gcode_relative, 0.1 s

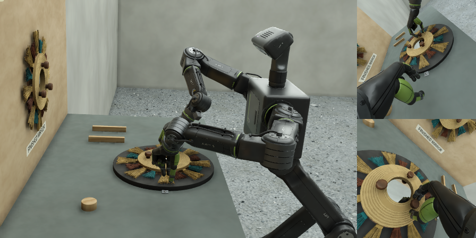R 401 -57 904, 0 0 -100, 100 -3 0, 32, tips 15 23 124, 23 70 125, 6 71 125, -10 41 59, -22 40 54. L 428 281 942, 1 0 -100, -26 96 -1, 35, tips 16 -22 124, 23 -72 126, 7 -72 125, -10 -41 66, -21 -39 60. Base. Camera 508 1628 1580, -7 -95 -31, -100 6 6

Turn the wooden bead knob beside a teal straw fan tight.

T1 G91 G1 X0.2 Y-0.4 Z0.0 A-0.1 B0.0 C11.3 S33.5
